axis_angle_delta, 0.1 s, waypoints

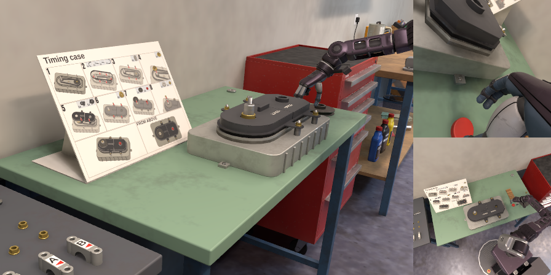R 364 -433 61, 0 0 -100, 84 54 0, 46, tips 13 10 104, 20 69 105, 5 69 105, -8 34 56, -18 33 50. Base. Camera 284 1150 455, 25 -91 -33, -96 -29 7

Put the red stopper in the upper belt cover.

position: 0.2 -0.7 -2.0; rotation: -0.27 -0.12 -0.95 2.3; gripper: 4.6; thumb: 0.0 -0.1 0.0; index: 0.0 0.0 0.0; middle: 0.0 0.0 0.0; ring: 0.0 0.0 -0.1; little: 0.0 0.0 -0.2
base: 0.0 0.0 0.0
